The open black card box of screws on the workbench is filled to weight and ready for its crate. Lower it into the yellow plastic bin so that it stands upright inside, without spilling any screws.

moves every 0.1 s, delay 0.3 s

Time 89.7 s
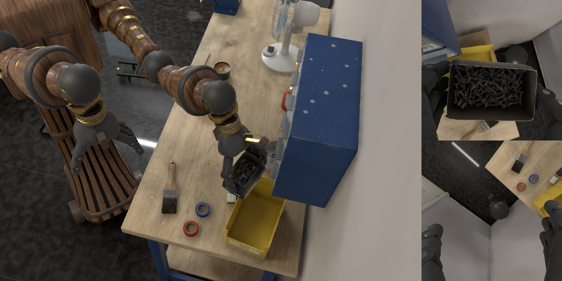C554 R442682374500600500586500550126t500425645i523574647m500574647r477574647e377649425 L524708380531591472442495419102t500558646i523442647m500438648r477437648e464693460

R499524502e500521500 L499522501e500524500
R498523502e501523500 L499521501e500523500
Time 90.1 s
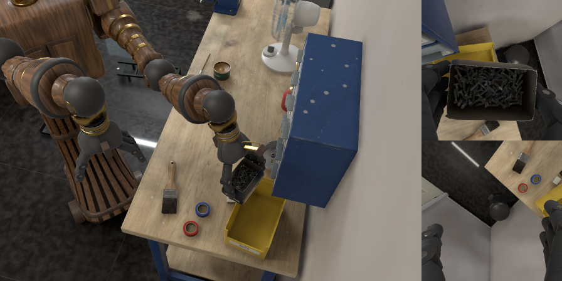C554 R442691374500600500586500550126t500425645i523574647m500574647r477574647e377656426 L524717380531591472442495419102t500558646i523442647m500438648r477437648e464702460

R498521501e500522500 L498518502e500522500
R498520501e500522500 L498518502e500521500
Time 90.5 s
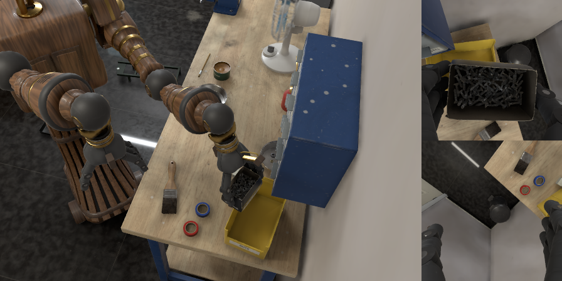C554 R442702374500600500586500550126t500425645i523574647m500574647r477574647e377666426 L524728380531591472442495419102t500558646i523442647m500438648r477437648e464712460

R499522502e500523500 L499520501e500522500
R498522501e500523500 L498520501e500522500
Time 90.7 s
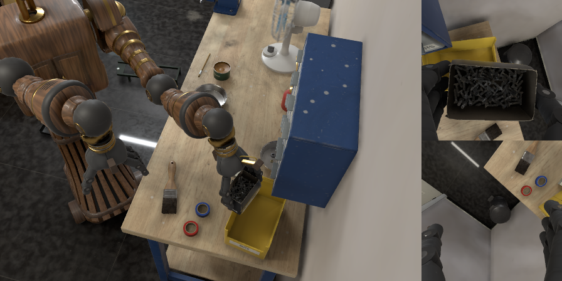C554 R442707374500600500586500550126t500425645i523574647m500574647r477574647e377671426 L524732380531591472442495419102t500558646i523442647m500438648r477437648e464717461

R498521501e500522500 L498518501e500521500
R498521501e500522500 L499518501e500521500
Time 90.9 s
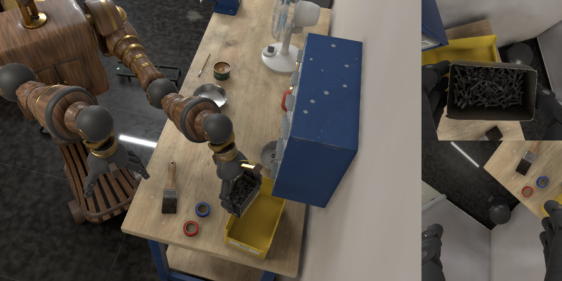C554 R442711374500600500586500550126t500425645i523574647m500574647r477574647e377676426 L524737380531591472442495419102t500558646i523442647m500438648r477437648e464722460

R499521502e500522500 L499519502e500522500
R499522502e500522500 L499520502e500523500
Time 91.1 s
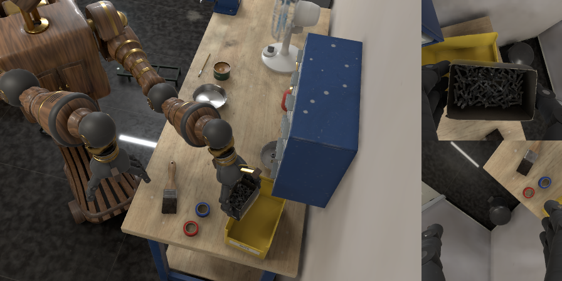C554 R442717374500600500586500550126t500425645i523574647m500574647r477574647e377681426 L524743380531591472442495419102t500558646i523442647m500438648r477437648e464727460

R499521502e500522500 L499519501e500521500
R498522501e500522500 L499519501e500521500
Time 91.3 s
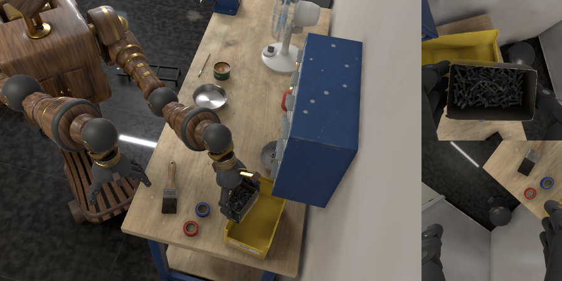C554 R442722374500600500586500550126t500425645i523574647m500574647r477574647e377686426 L524747380531591472442495419102t500558646i523442647m500438648r477437648e464732460

R498520501e500521500 L498517501e500520500
R498516501e500521500 L498514501e500518499
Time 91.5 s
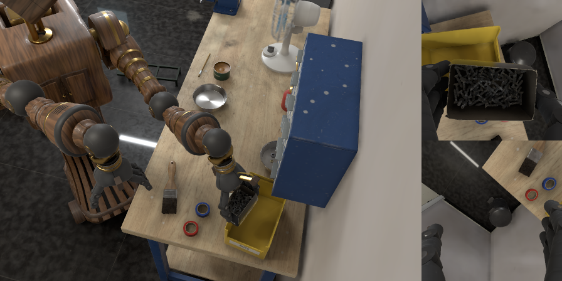C554 R442727375500600500586500550126t500425645i523574647m500574647r477574647e377691426 L524752380531591472442495419102t500558646i523442647m500438648r477437648e464737461

R498511501e501521498 L498509501i500513501m500511501r500511501e500513499
R499506501e501514499 L499503502
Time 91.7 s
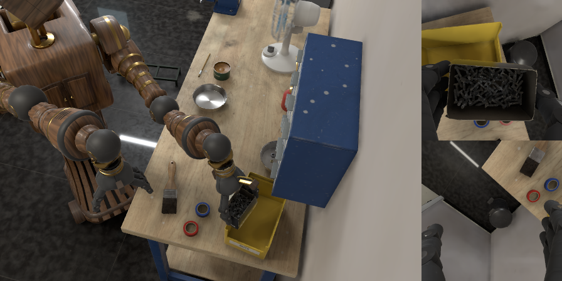C554 R442732375500600500586500550126t500425645i523574647m500574647r477574647e377696426 L524757380531591472442495419102t500558646i523442647m500438648r477437648e464742461

Re500504500
hold
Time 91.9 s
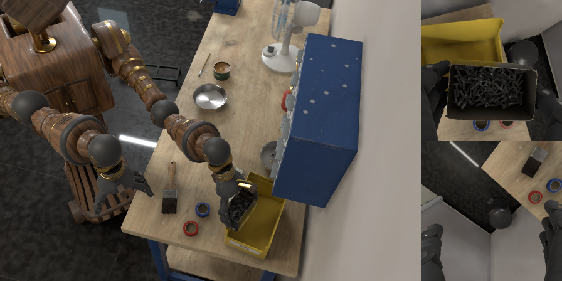C554 R442736374500600500586500550126t500425645i523574647m500574647r477574647e377700426 L524762380531591472442495419102t500558646i523442647m500438648r477437648e464746460

L498498501
hold
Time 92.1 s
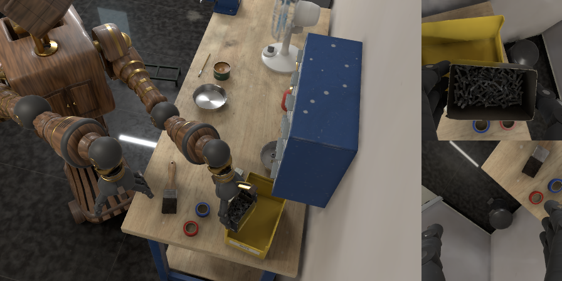C554 R442737374500600500586500550126t500425645i523574647m500574647r477574647e377704425 L524763380531591472442495419102t500558646i523442647m500438647r477437647e464748460

R499500501
L500498501
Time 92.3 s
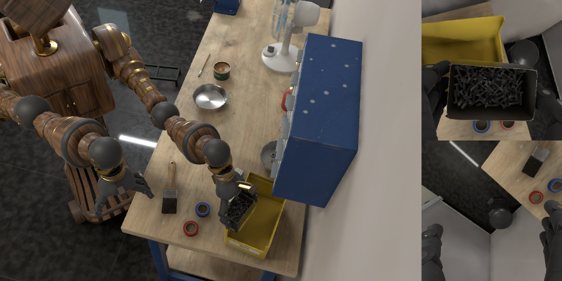C554 R442737374500600500586500550126t500425645i523574647m500574647r477574647e377704425 L524763380531591472442495419102t500558646i523442647m500438647r477437647e464748460

L505501502
L511505502499499500500
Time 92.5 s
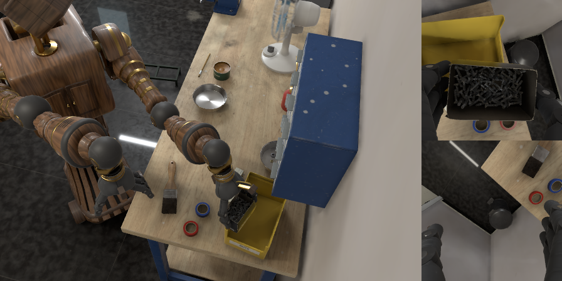C554 R442737375500600500586500550126t500425645i523574647m500574647r477574647e377704425 L524763380531591472442495419102t500558646i523442647m500438647r477437647e464748460

L515509502
L517511502499499500500
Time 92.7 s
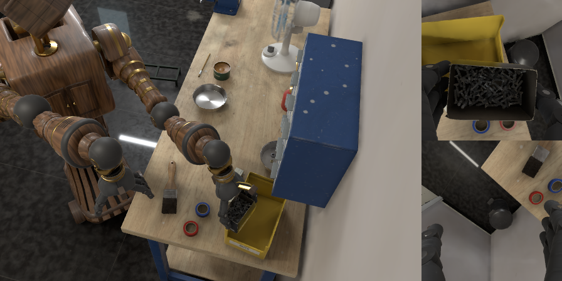C554 R442738374500600500586500550126t500425645i523574647m500574647r477574647e377703426 L524764380531591472442495419102t500558646i523442647m500438647r477437647e464748460

L516513501499499500500
L513515501
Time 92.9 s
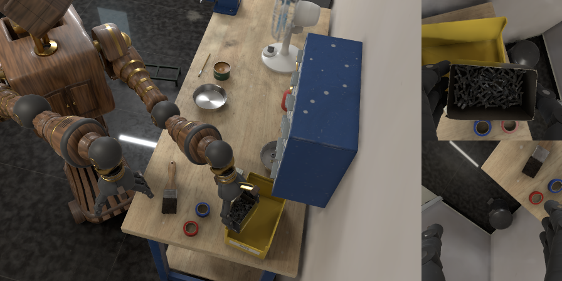C554 R441737375500600500586500550126t500425645i523574647m500574647r477574647e377703426 L527765380531591472442495419102t500558646i523442647m500438647r477437647e465747461

L509518501500499499500
L507520501
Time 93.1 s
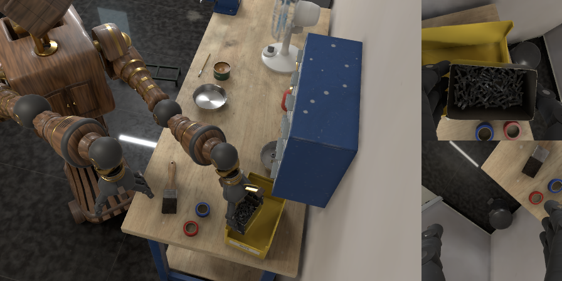C554 R442738375500600500586500550126t500425645i523574647m500574647r477574647e377703426 L531768380531591472443494418102t500558646i523442647m500438647r477437647e466746462

L505521501501499499500
L504520502502499498500
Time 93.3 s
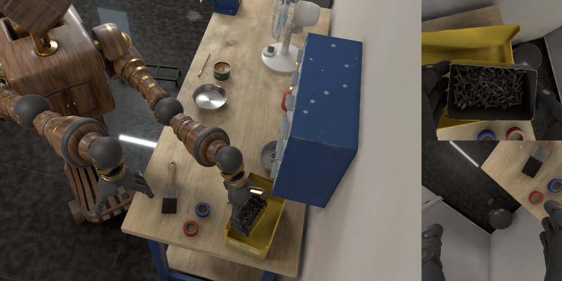C554 R442737375500600500586500550126t500425645i523574647m500574647r477574647e377703426 L534772380531591472443494418102t500558646i523442647m500438647r477437647e467745463

L505518504502499499500
L507517507501498500500
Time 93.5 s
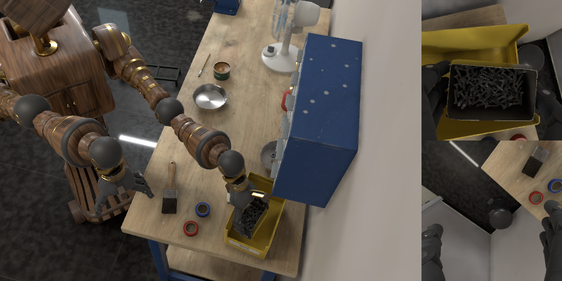C554 R442737375500600500586500550126t500425645i523574647m500574647r477574647e377703426 L536778380531591472444494418102t500558646i523442647m500438647r477437647e468746463

L510514511500497501500
L512514513499497501500
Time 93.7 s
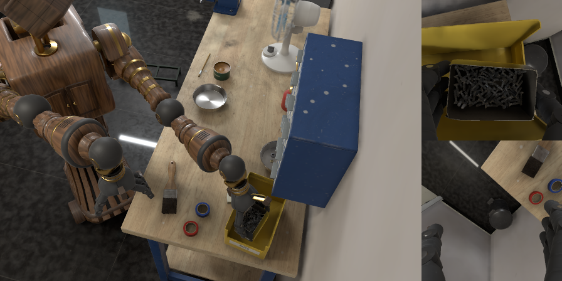C554 R442738375500600500586500550126t500425645i523574647m500574647r477574647e377703426 L537783380533591474444496417102t500558646i523442647m500438647r477437647e468748463

L514512514499497501500
L513511514499497502500
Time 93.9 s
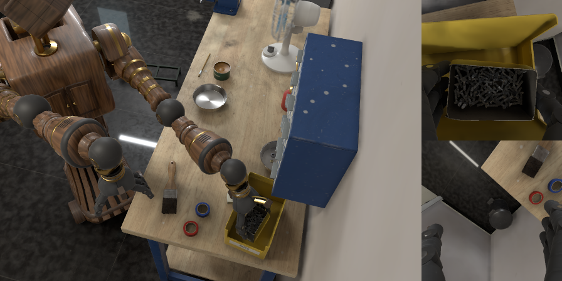C554 R442737374500600500586500550126t500425645i523574647m500574647r477574647e377703426 L539787382533591475445497416102t500558646i523442647m500438647r477437647e468748464

L510508512499497502500
L509507511499497501500
